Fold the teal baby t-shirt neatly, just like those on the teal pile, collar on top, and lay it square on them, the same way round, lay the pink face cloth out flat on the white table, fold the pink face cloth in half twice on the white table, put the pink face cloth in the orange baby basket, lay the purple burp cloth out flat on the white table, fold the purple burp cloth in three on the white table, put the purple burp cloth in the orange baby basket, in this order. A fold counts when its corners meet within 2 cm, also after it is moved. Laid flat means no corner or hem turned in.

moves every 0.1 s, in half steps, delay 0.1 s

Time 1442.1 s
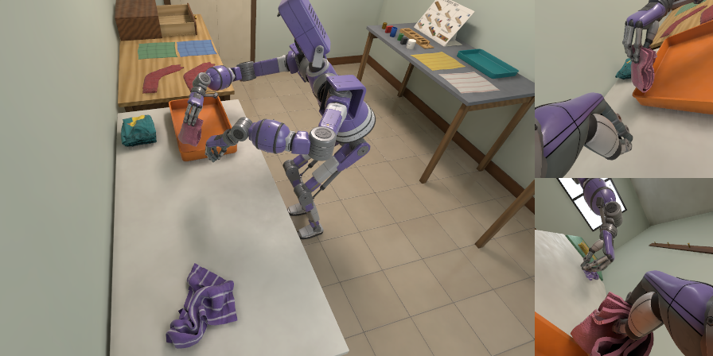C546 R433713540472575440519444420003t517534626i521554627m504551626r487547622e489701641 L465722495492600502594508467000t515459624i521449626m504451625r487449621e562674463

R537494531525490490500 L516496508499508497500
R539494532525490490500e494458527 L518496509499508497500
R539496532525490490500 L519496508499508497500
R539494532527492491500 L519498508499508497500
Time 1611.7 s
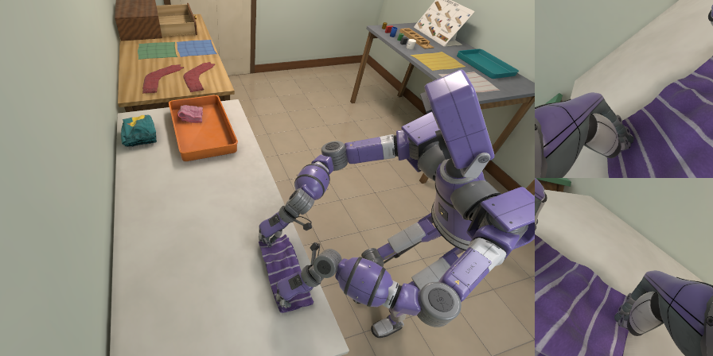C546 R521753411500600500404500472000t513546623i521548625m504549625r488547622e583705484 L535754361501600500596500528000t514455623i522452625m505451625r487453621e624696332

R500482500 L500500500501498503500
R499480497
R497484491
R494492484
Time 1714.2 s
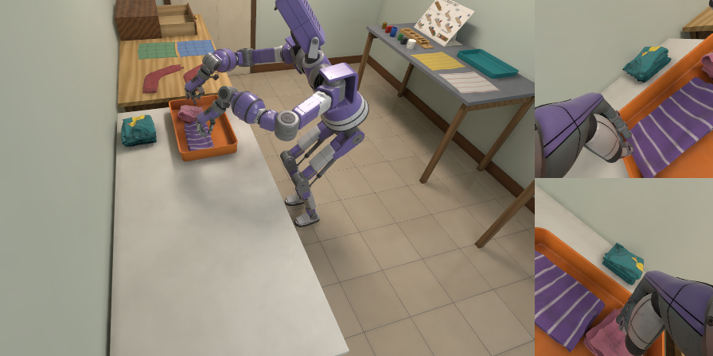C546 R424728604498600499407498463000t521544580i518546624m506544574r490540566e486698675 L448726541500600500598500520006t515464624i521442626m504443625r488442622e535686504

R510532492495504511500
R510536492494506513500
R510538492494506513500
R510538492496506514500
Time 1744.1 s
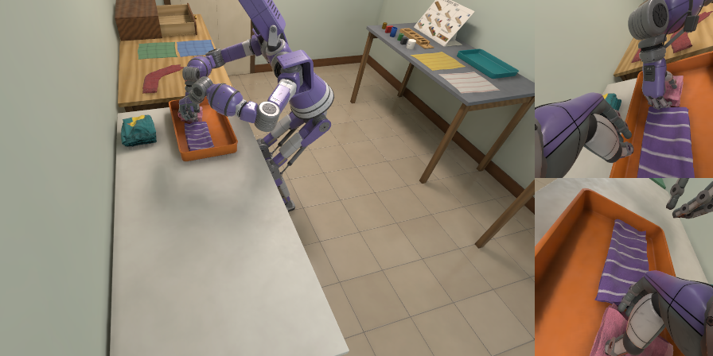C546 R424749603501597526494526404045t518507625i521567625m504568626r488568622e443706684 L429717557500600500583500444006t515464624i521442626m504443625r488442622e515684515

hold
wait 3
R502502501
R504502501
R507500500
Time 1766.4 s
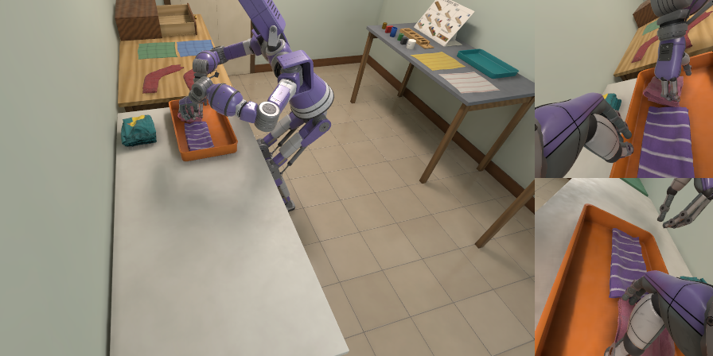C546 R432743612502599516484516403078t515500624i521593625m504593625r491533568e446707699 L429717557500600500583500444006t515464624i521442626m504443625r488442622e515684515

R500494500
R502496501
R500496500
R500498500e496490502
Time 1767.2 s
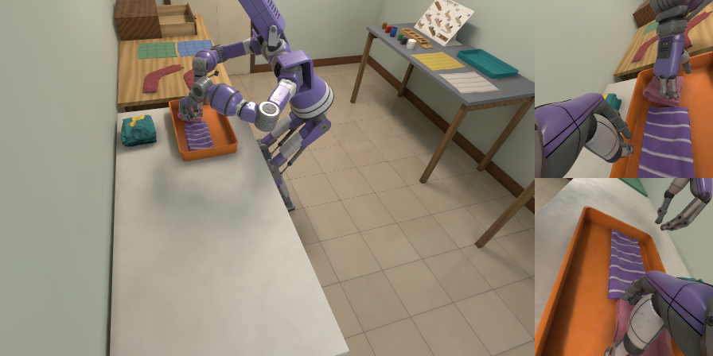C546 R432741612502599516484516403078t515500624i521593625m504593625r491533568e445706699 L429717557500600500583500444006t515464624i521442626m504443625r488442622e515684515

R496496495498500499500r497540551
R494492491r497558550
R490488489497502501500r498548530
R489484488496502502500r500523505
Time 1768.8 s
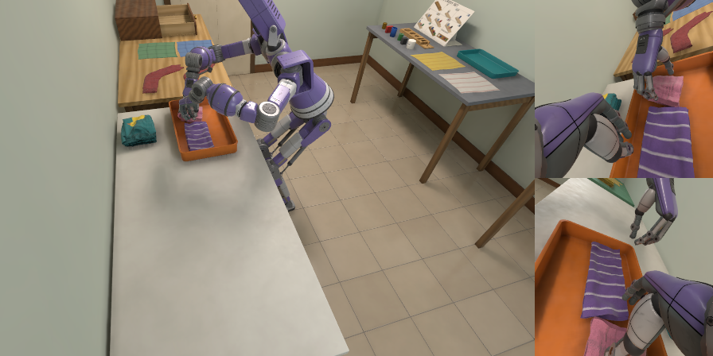C546 R423732602501600507480508402078t515500624i521593625m504593625r488594621e443703691 L429717557500600500583500444006t515464624i521442626m504443625r488442622e515684515

hold
hold
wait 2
R500490500498502499500t500495500i500505500m500505500r500505500 L500494500500498500500t500505500i500495499m500494500r500495500
R499476502498504499500t500490500i500511500m500511500r500508500 L499488497500494500500t500511500i500489499m500489500r500491500
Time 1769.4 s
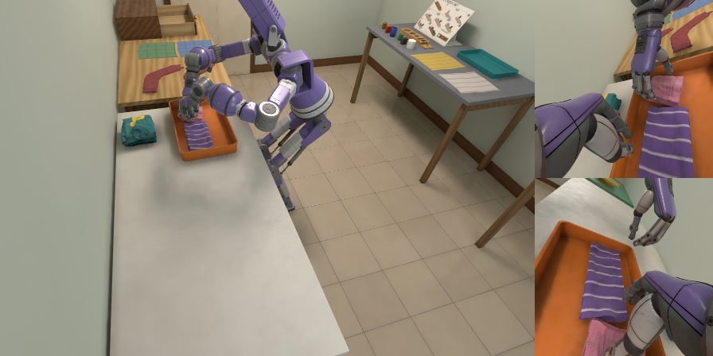C546 R423731602501600507480507402078t515500624i521593625m504593625r488594621e442702691 L429717557500600500583500444006t515464624i521442626m504443625r488442622e515684515

R497460505497506501500t500489499i500511499m500512500r500511500 L501478496500490500500t500516500i500484500m500487500r500486500
R496450507497508501500r500508500 L502474494500486500500t500518500i500482500m500486500r500483500
R493444510497510501500r500505500 L500470493499484502500t500518500i500482500m500484500r500481500
R490444515497514501500i500503499 L498470492499482502500t500518500i500483500m500482501r500486500
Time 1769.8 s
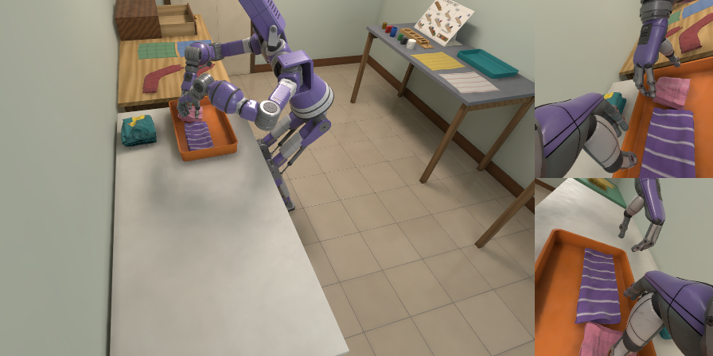C546 R423723602502600505476505403096t515488623i521603625m504606625r487606622e442700692 L429713556500600500587500451041t515482625i521424625m504427625r488424622e515682514

R490450520497516501500 L498472492500480500500t500518500i500483500m500480500r500483500
R490462520497516501500 L498480492500480500500t500515500i500483500m500480500r500484499
R486470522497518501500 L498484492500482500500t500516498i500485498m501482499r500481499
R483472527499520502500 L498484489500482500500i500491499
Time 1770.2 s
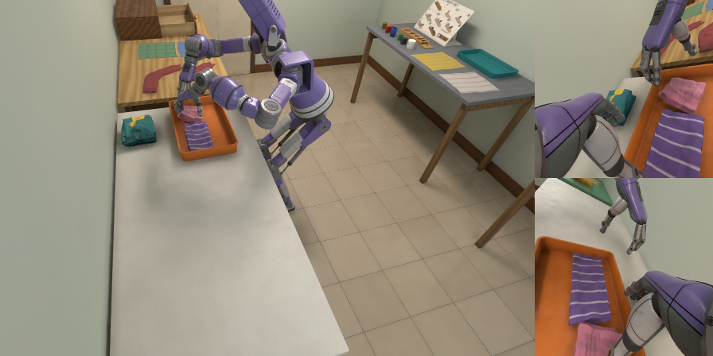C546 R420713606502600502465503406096t515488623i522606624m504606625r487607622e441695694 L429708555500600500593500464087t515503625i521401626m503402626r488403622e516680514

R478472534499520502500 L498486489500482500500t500507499i500495499r500493500
R476474537499520502500 L498488489500482500500m500498500
R473478542497522501500 L498490489500482500500
R471480545497524501500e505482532 L496490488500482500500
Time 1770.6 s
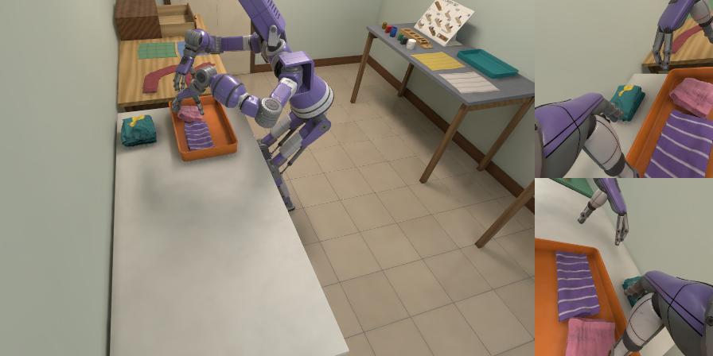C546 R416708613501600501451501413096t515488623i522606624m504606625r487607622e441693698 L429705552500600500597500476096t515512623i521394624m504394625r488393621e516679514

R468482549500526500500 L494490487500482500500
R466484552500528500500 L494492487500482500500
R463486557500528500500 L494494487500482500500
R461490560499528502500 L496494488500482500500
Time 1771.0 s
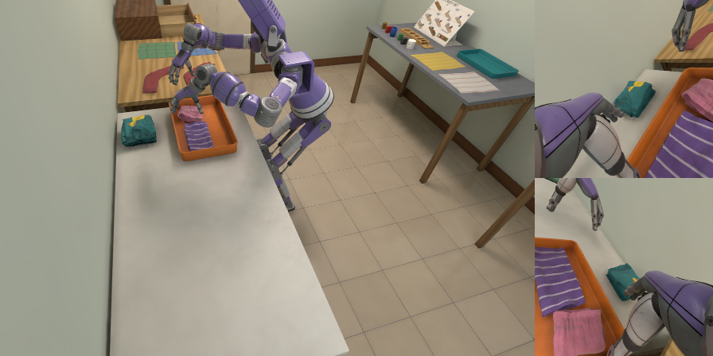C546 R409704624501600500435500424096t515488623i522606624m504606625r487607622e443690705 L428703549500600500599500489096t515512623i521394624m504393625r488393622e516678514

R463494557500526500500 L496496488500484500500
R467496550500524500500 L495498490500486500500
R474496540502520501500 L497500491498490499500
R481500529502514501500 L497500493498494499500e500492500
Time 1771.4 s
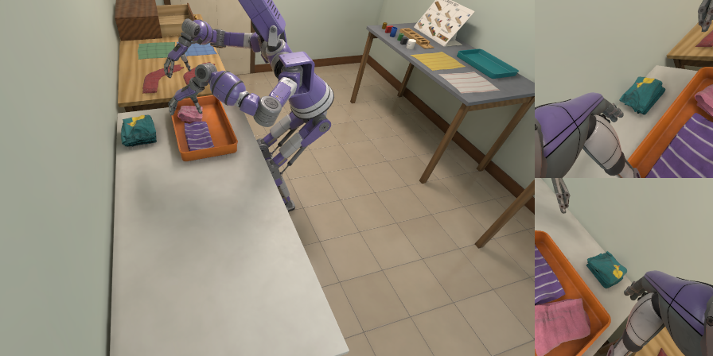C546 R401703635501600499422500437096t515488623i522606624m504606625r487607622e445689712 L427702547500600501600500500096t515512623i521394624m504393625r488393622e515677514

R490500515500508500500
hold
R500500500
R500500500
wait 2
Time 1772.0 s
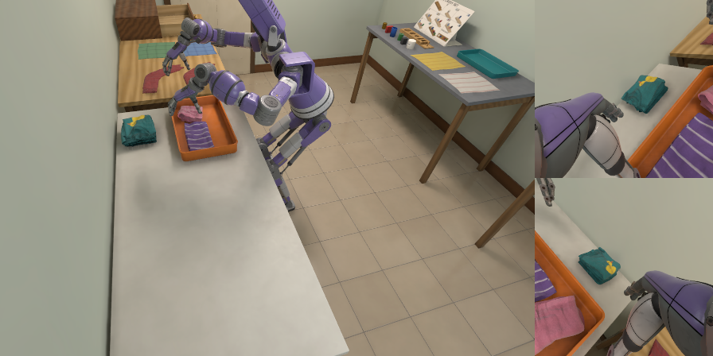C546 R400702638500600499419500441096t515488623i522606624m504606625r487607622e446688714 L426702546500600500600500502096t515512623i521394624m504393625r488393622e515676514

B497500500
B489500500
B477500500
B465501500
B454501500
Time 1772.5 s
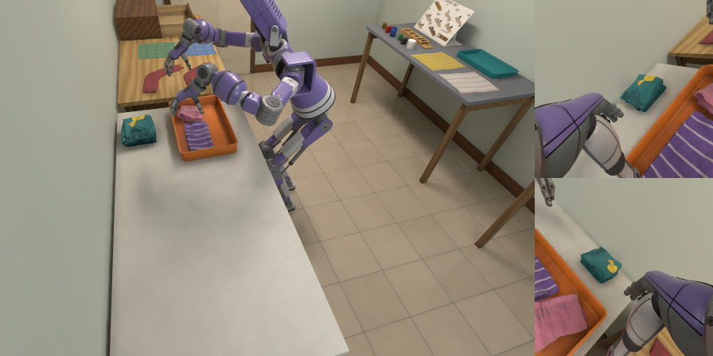C546 R403703639501600500419500441096t515488623i522606624m504606625r487607622e450688715 L430703547501600500600499502096t515512623i521394624m504393625r488393622e519676516

B444501500
B438500499
B434501499
B431501500
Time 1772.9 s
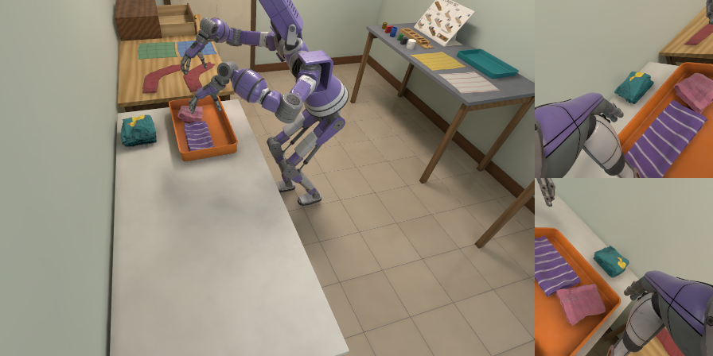C546 R425703645501600500419500441096t515488623i522606624m504606625r487607622e471688721 L451703554500600500600500502096t515512623i521394624m504393625r488393622e540676521

B432501500
B437500500
B443500499
B451501500
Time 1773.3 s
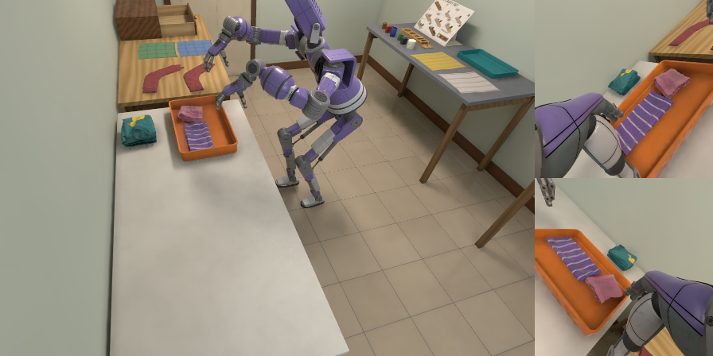C546 R453702653500600499419500441096t515488623i522606624m504606625r487607622e498688729 L479702562500600500600500502096t515512623i521394624m504393625r488393622e567676529

B459501500
B471501500
L496502499 B483500500
hold
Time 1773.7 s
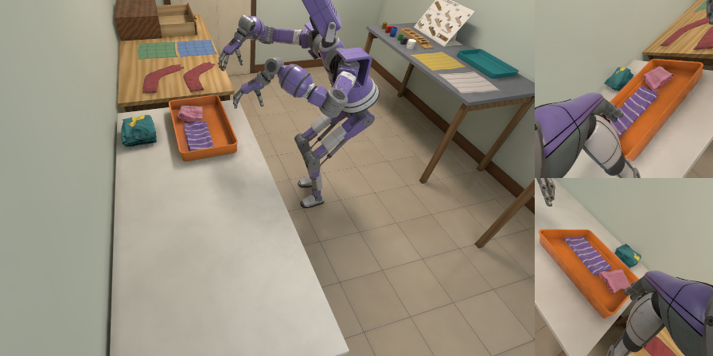C546 R470702658500600499419500441096t515488623i522606624m504606625r487607622e515688734 L496702566500600500600500502096t515512623i521394624m504393625r488393622e584676534

hold
hold
hold
hold
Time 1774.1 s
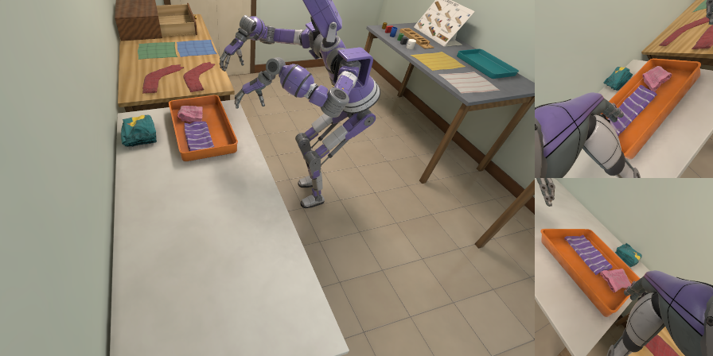C546 R470703658500600499419500441096t515488623i522606624m504606625r487607622e517688734 L497703567500600500600500502096t515512623i521394624m504393625r488393622e585676535

hold
hold
hold
hold
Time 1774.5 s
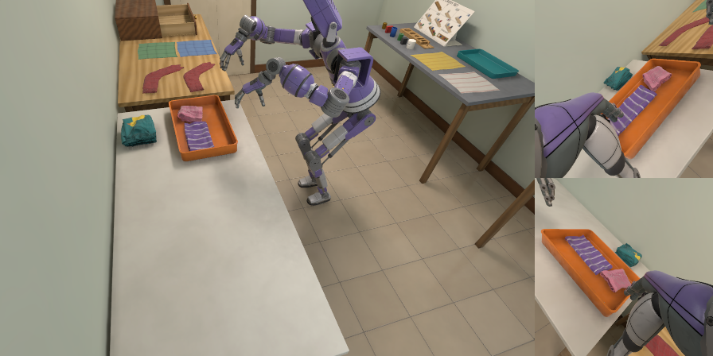C546 R470702658500600499419500441096t515488623i522606624m504606625r487607622e517688734 L497702567500600500600500502096t515512623i521394624m504393625r488393622e585676534

hold
hold
hold
hold
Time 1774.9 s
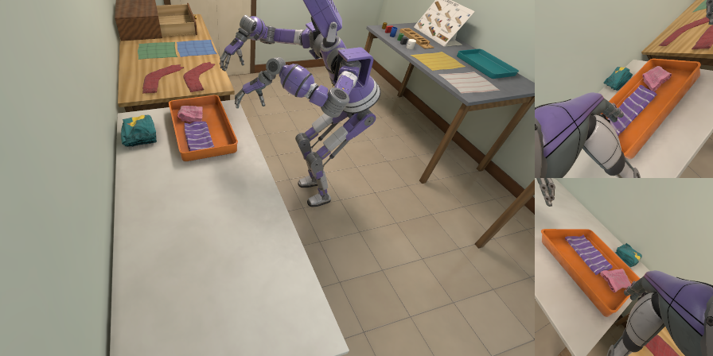C546 R470702658500600499419500441096t515488623i522606624m504606625r487607622e517688734 L497702567500600500600500502096t515512623i521394624m504393625r488393622e585676535

hold
hold
hold
hold
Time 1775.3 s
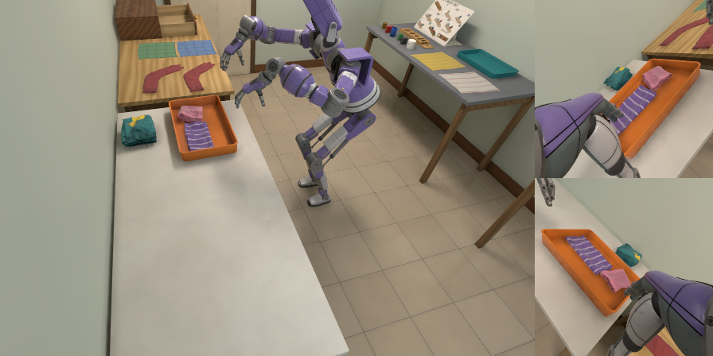C546 R470702658500600499419500441096t515488623i522606624m504606625r487607622e517688734 L497702567500600500600500502096t515512623i521394624m504393625r488393622e585676535

done
